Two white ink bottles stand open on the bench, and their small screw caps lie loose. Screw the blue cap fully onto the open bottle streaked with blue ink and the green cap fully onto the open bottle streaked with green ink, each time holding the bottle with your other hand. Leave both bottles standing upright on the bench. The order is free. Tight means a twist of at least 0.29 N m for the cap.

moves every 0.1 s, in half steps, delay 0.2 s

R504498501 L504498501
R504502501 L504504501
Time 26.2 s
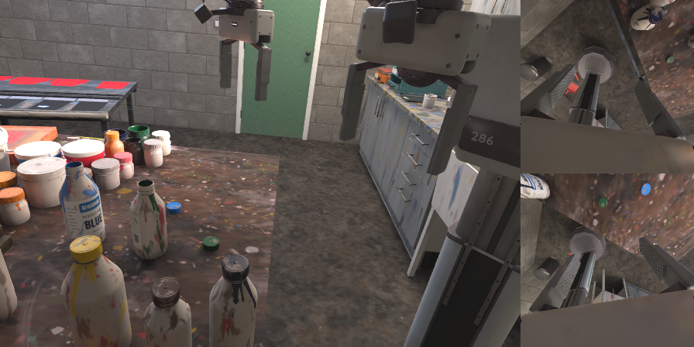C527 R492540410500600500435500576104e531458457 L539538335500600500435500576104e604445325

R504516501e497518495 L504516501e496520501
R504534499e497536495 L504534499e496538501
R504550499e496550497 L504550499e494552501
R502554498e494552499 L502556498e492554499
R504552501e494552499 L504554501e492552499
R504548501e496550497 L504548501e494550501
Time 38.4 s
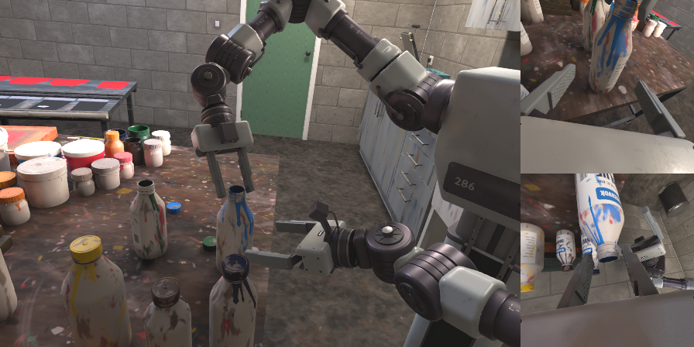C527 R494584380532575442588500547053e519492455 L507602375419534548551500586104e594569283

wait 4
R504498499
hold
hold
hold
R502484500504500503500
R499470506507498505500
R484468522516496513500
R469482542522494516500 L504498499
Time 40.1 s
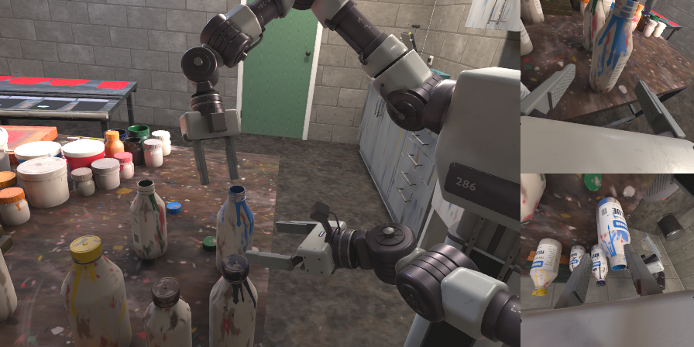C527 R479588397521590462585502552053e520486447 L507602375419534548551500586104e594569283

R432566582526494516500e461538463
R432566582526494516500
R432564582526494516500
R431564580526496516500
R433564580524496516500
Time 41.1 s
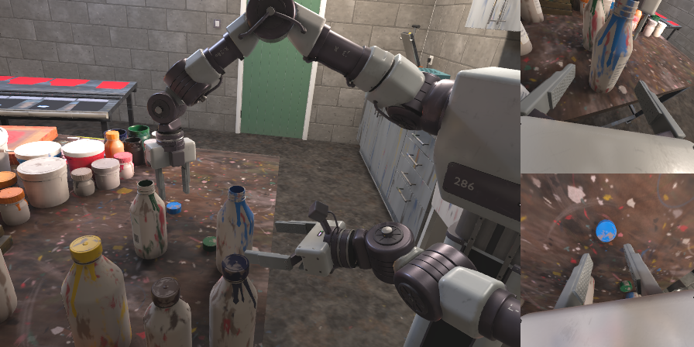C527 R449616431502600497581500559053e505506433 L507602375419534548551500586104e595569283

R497502506
hold
hold
R506512503 L493504507
R507526505 L482510513
R507540507 L466520525
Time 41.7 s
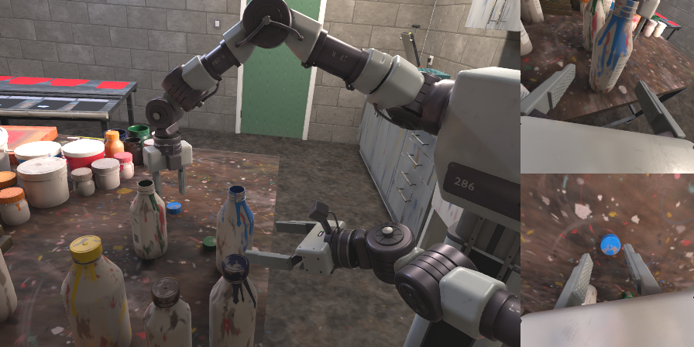C527 R447618432500600500580500559053e504508432 L507602375419534548551500586104e594569283

R505542505 L453526531
R506540503 L444528536e460514558
R504530501 L444524536e460508558
R504516501 L450520533
L459518528
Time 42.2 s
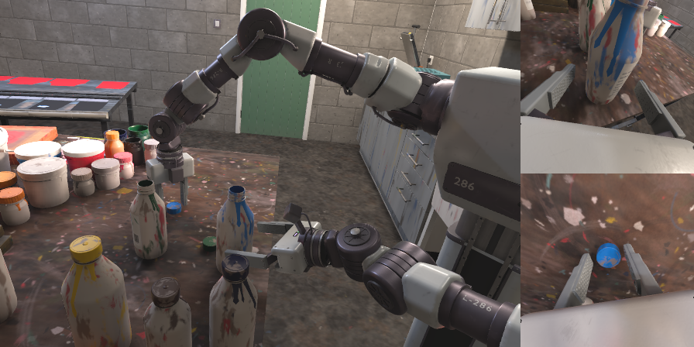C527 R448629434501600500580500559053e502514432 L493609383419534548551500586104e587572294

L469512519
L478508513
L489502508
hold
hold
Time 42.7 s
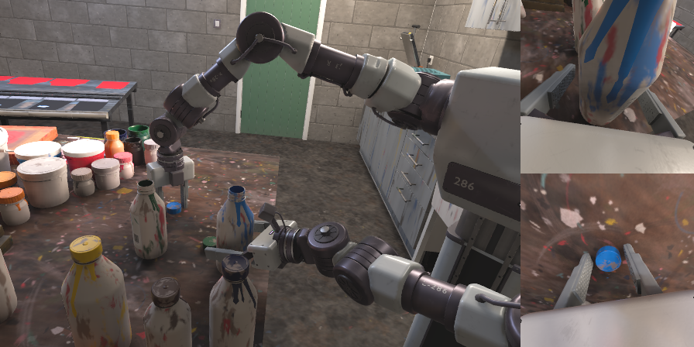C527 R448629434500600500580500559053e501515432 L487612387419534548551500586104e583574302

R504498499500500500472 L504498499500498500460
L502498498500498500460
L502498500500500500460
L502498500500500500460
L504498501500500500465
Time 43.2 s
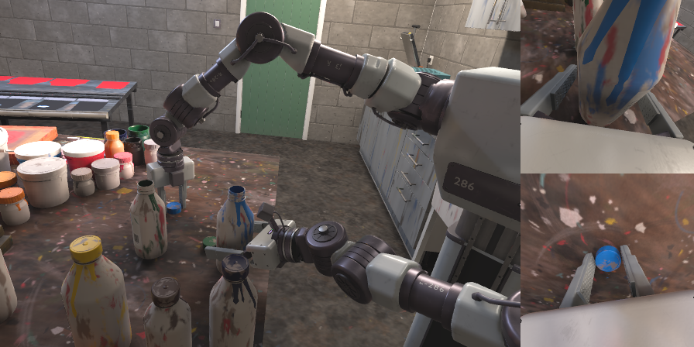C527 R448629434500600500580500559037e501515432 L487612387419534548550500586090e583575302

L504498499
hold
hold
hold
hold
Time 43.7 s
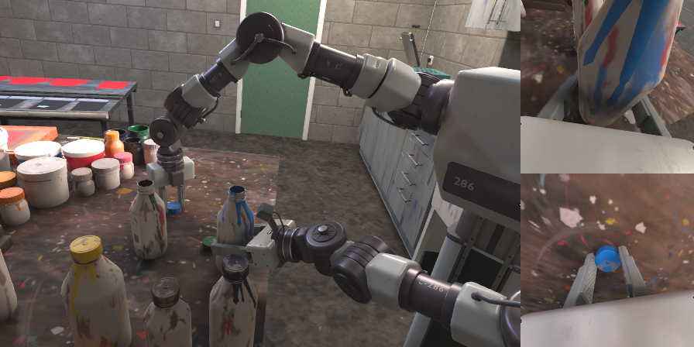C527 R448629434500600500580500559037e501515432 L487612387419534548550500586071e583575302

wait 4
R502482500502498500500
R505464497502496500500
R512438486500492502500
R526422474500488500500 L504498499
R539410460500486500500e531426499
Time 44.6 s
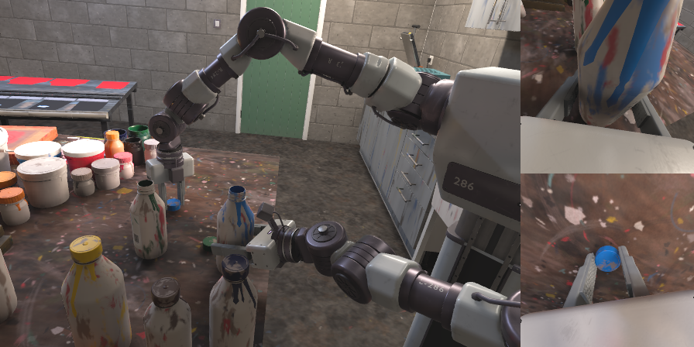C527 R449622432500600500578500562037e503510431 L487612387419534548551500586071e583575302

R547410449500486498500e535430508
R552412441500484500500e537434512
R554412442500484498500e537440512
R554412442500484498500e536448516
R552412441500486498500e533458519
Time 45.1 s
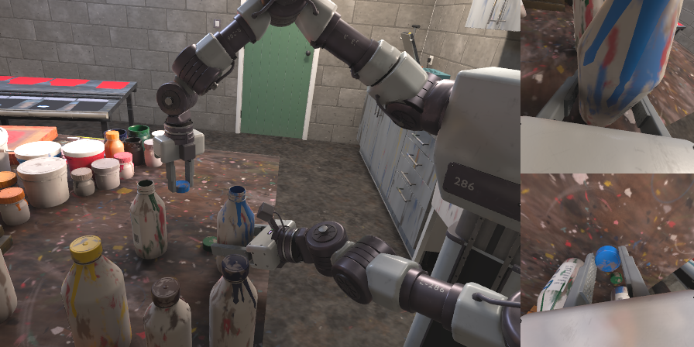C527 R460601420499600500570500572037e512492434 L487612387419534548551500586071e583575302

R552412441500486498500e529468519
R552412441500484498500e525474518
R554410440500484498500e525474510
R554414440500484500500e522476501
R557418436500484500500e517480497
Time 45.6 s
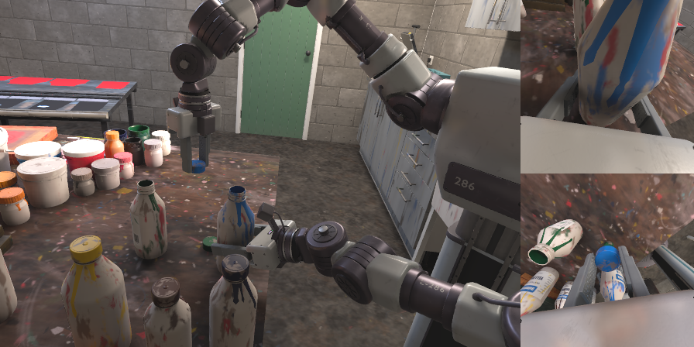C527 R470582408500600500561500579037e521482440 L487612387419534548550500586071e583575302

R559424434500484498500e511486492
R564442427500486498500e500496486
R569462422500486498500e495500479
R564486429500486500500e492502474
R552502441500488500500e488506476
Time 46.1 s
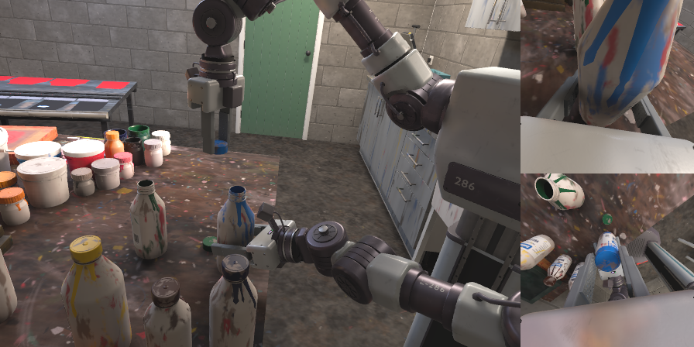C527 R485566391500600500551500586037e524478439 L487612387419534548550500586071e583575302

R532518465498492500500e480518487
R519524483498494498500e477524494
R507518497e482518499
R504506499
hold
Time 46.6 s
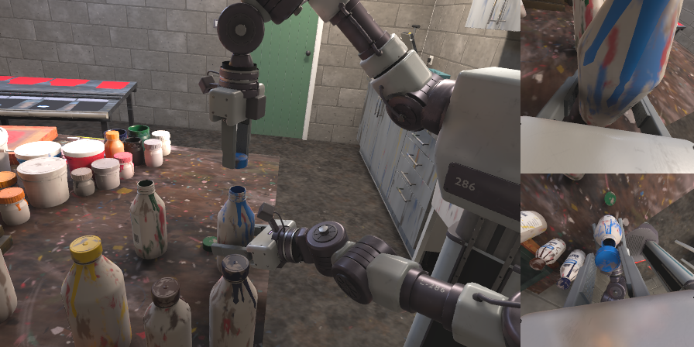C527 R492570383500600500544500590037e521481436 L487612387419534548550500586071e583575302

hold
hold
hold
R504514501
R506528501
R508542501
